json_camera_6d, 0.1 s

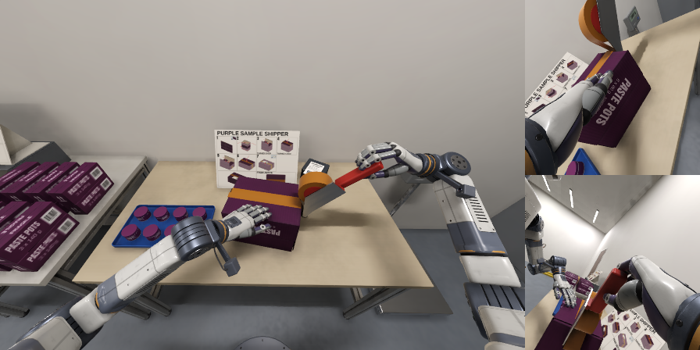R 278 -12 478, -87 37 33, -49 -71 -51, 19, tips 15 30 125, 22 64 124, 4 64 123, -12 63 121, -28 65 110. L -46 200 560, 12 63 77, -67 62 -41, 30, tips 56 -104 74, 26 -144 97, 4 -153 102, -17 -145 97, -40 -122 85. Base. Head 0 43. Camera 689, 0 -73 -68
{"right": {"position": [0.278, -0.012, 0.478], "rotation": [-0.044, 0.603, -0.797, -0.489, -0.708, -0.509], "gripper": 0.019, "thumb": [0.015, 0.030, 0.125], "index": [0.022, 0.064, 0.124], "middle": [0.004, 0.064, 0.123], "ring": [-0.012, 0.063, 0.121], "little": [-0.028, 0.065, 0.110]}, "left": {"position": [-0.046, 0.200, 0.560], "rotation": [0.735, 0.462, -0.497, -0.667, 0.624, -0.407], "gripper": 0.030, "thumb": [0.056, -0.104, 0.074], "index": [0.026, -0.144, 0.097], "middle": [0.004, -0.153, 0.102], "ring": [-0.017, -0.145, 0.097], "little": [-0.040, -0.122, 0.085]}, "base": [0.000, 0.000, 0.000], "head": [0.000, 0.749]}

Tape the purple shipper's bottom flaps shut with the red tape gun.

{"right": {"position": [0.256, -0.028, 0.472], "rotation": [-0.048, 0.598, -0.800, -0.548, -0.685, -0.480], "gripper": 0.005, "thumb": [0.018, 0.067, 0.108], "index": [0.020, 0.045, 0.117], "middle": [0.004, 0.061, 0.121], "ring": [-0.012, 0.064, 0.121], "little": [-0.028, 0.065, 0.110]}, "left": {"position": [-0.049, 0.211, 0.568], "rotation": [0.732, 0.457, -0.505, -0.677, 0.572, -0.464], "gripper": 0.015, "thumb": [0.056, -0.103, 0.074], "index": [0.026, -0.144, 0.097], "middle": [0.007, -0.129, 0.121], "ring": [-0.017, -0.145, 0.098], "little": [-0.040, -0.123, 0.085]}, "base": [0.000, 0.000, 0.000], "head": [0.002, 0.749]}
